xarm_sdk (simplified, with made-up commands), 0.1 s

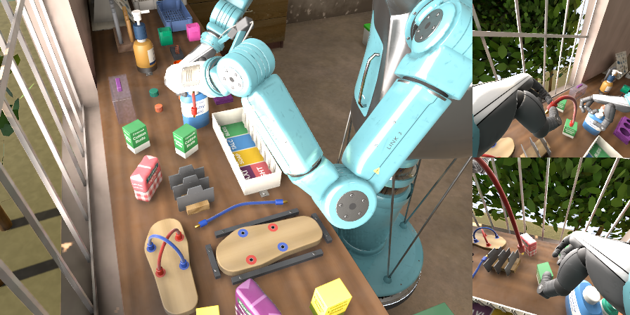R 567 70 169, -18 51 -84, 94 34 0, 23, tips 16 20 106, 17 73 107, 6 44 74. L 525 220 303, 13 -70 -70, -98 -17 -1, 1, tips 19 -34 106, 19 -57 108, 6 -45 63. Base. Camera 329 826 707, 12 -71 -69, -99 -17 0
right.set_servo_cartesian([566.6, 70.3, 168.5, 180.0, -32.9, 109.9])
right.set_gripper_position(204)
right.move_thumb(16.2, 20.4, 106.3)
right.move_index(16.7, 73.3, 107.3)
right.move_middle(6.0, 43.6, 74.3)
left.set_servo_cartesian([525.3, 219.8, 303.4, -179.6, -45.2, -80.2])
left.set_gripper_position(11)
left.move_thumb(18.7, -34.4, 105.8)
left.move_index(18.7, -56.5, 108.0)
left.move_middle(6.4, -44.6, 62.7)
base.move(0.0, 0.0, 0.0)

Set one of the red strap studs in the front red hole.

right.set_servo_cartesian([567.1, 69.8, 168.2, 180.0, -32.9, 109.9])
right.set_gripper_position(205)
right.move_thumb(16.0, 20.8, 106.5)
right.move_index(16.7, 73.4, 107.3)
right.move_middle(6.0, 43.6, 73.7)
left.set_servo_cartesian([525.7, 219.3, 303.3, -179.6, -45.0, -80.2])
left.set_gripper_position(1)
left.move_thumb(20.7, -51.5, 96.7)
left.move_index(22.7, -37.9, 94.2)
left.move_middle(6.5, -44.6, 62.7)
base.move(-1.1, 1.9, 0.3)
